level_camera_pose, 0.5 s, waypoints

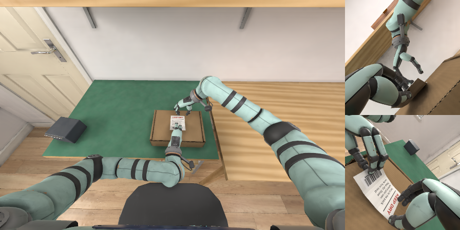R 53 479 369, 0 100 0, -100 0 9, 30, tips 13 18 104, 18 60 105, 3 61 105. L 25 488 277, 5 64 76, -7 76 -64, 0, tips 14 -36 104, 18 -46 102, 4 -45 99. Base. Camera 592, 0 80 60, 100 0 0
R513620342500600500400500509030t500500500i500500500m500500500 L506622319505564576493576436000t500500500i500500500m500500500 B500500500

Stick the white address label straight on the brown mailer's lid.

R507627342500600500400500509030m500500501 Lt500497499i500501499m500501499
